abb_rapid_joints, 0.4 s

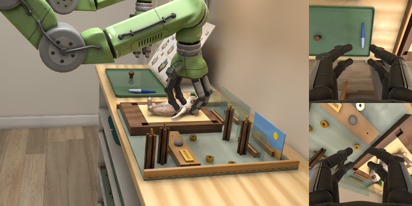R joints -5 -15 43 84 138 132 7, 478 -138 116, 13 11 -99, -66 75 0, 31, tips 19 -23 146, 18 23 146, -18 24 147, -18 -24 147. L joints 16 -29 80 57 126 140 -160, 439 299 161, -1 0 -100, -1 -100 0, 34, tips 18 25 147, 18 -25 147, -18 -25 146, -18 25 147. Torso joints 838. Base. Camera 145 -1015 455, 25 91 -34, 97 -24 7
T_ROB_R: MoveAbsJ [-4.8,-14.7,43.4,83.7,138.0,131.6,7.2], vmax, fine, tool0;
T_ROB_R: g_MoveTo 30.8;
T_ROB_R: Set_thumb [18.6,-23.4,146.1];
T_ROB_R: Set_index [18.4,23.4,146.4];
T_ROB_R: Set_middle [-18.4,23.6,146.6];
T_ROB_R: Set_ring [-18.4,-24.0,146.6];
T_ROB_L: MoveAbsJ [15.9,-28.7,80.2,57.1,126.1,140.2,-160.4], vmax, fine, tool0;
T_ROB_L: g_MoveTo 34.5;
T_ROB_L: Set_thumb [18.4,25.3,146.8];
T_ROB_L: Set_index [18.4,-25.2,146.6];
T_ROB_L: Set_middle [-18.4,-25.0,146.5];
T_ROB_L: Set_ring [-18.4,24.8,147.0];
Set_torso [837.5];
Set_base [0.0,0.0,0.0];

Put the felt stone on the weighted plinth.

T_ROB_R: MoveAbsJ [2.9,-19.8,43.2,86.6,140.9,129.4,-1.9], vmax, fine, tool0;
T_ROB_R: g_MoveTo 31.3;
T_ROB_R: Set_thumb [18.6,-23.5,146.1];
T_ROB_R: Set_index [18.4,24.5,146.4];
T_ROB_R: Set_middle [-18.4,23.3,146.6];
T_ROB_R: Set_ring [-18.4,-23.3,146.7];
T_ROB_L: MoveAbsJ [15.9,-28.6,80.1,57.1,126.1,140.1,-160.3], vmax, fine, tool0;
T_ROB_L: g_MoveTo 34.2;
T_ROB_L: Set_thumb [18.4,25.3,147.1];
T_ROB_L: Set_index [18.4,-25.0,146.0];
T_ROB_L: Set_middle [-18.4,-24.6,146.8];
T_ROB_L: Set_ring [-18.4,25.2,147.1];
Set_base [0.1,0.2,0.0];
